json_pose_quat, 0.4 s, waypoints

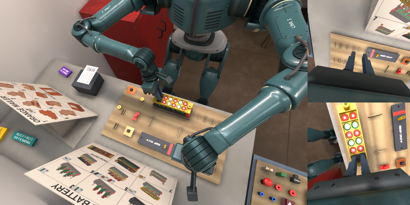R 378 -67 101, 10 22 -97, 99 -2 10, 13. L 603 133 143, 0 0 -100, -1 -100 0, 22. Base. Camera 663 97 701, -37 -26 -89, -38 92 -11
{"right": {"position": [0.378, -0.067, 0.101], "rotation": [0.043, -0.704, -0.699, -0.117], "gripper": 0.013}, "left": {"position": [0.603, 0.133, 0.143], "rotation": [0.002, 1.000, -0.006, 0.002], "gripper": 0.022}, "base": [0.000, 0.000, 0.000]}

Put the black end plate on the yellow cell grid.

{"right": {"position": [0.377, -0.066, 0.099], "rotation": [0.011, -0.709, -0.704, -0.034], "gripper": 0.000}}
